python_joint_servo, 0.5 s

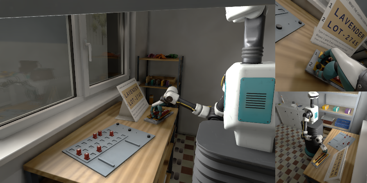R joints 12 34 108 23 -77 21, 496 -401 53, 0 0 -100, 98 -20 0, 28, tips 15 25 124, 24 68 126, 7 68 125, -10 41 66, -21 39 59. Torso joints 287. Base. Camera 134 749 544, 40 -88 -25, -91 -41 2
arm.servo_j([0.209, 0.597, 1.878, 0.407, -1.349, 0.368])
arm.gripper.move(0.028)
arm.move_thumb(0.015, 0.025, 0.124)
arm.move_index(0.024, 0.068, 0.126)
arm.move_middle(0.007, 0.068, 0.125)
arm.move_ring(-0.010, 0.041, 0.066)
arm.move_little(-0.021, 0.039, 0.059)
torso.move(0.287)
base.move(0.000, 0.000, 0.000)

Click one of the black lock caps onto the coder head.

arm.servo_j([0.208, 0.593, 1.872, 0.404, -1.344, 0.365])
arm.gripper.move(0.018)
arm.move_thumb(0.015, 0.029, 0.124)
arm.move_index(0.024, 0.062, 0.126)
arm.move_middle(0.007, 0.063, 0.125)
arm.move_ring(-0.010, 0.041, 0.065)
arm.move_little(-0.021, 0.039, 0.058)
